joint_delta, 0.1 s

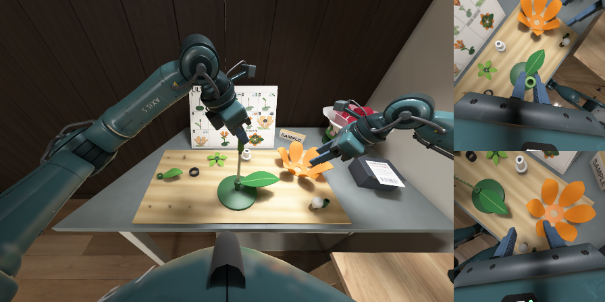R joints 60 74 -52 115 -88 74 -12, 451 -281 190, 31 35 -88, 77 -64 1, 55. L joints 77 15 -56 104 -104 97 15, 437 -39 273, 19 -41 -89, -91 -41 0, 16. Torso joints 429. Base. Head 0 42. Camera 113 0 514, 74 0 -67, 0 -100 0

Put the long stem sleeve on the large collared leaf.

L495502497503497497499494 B500500500
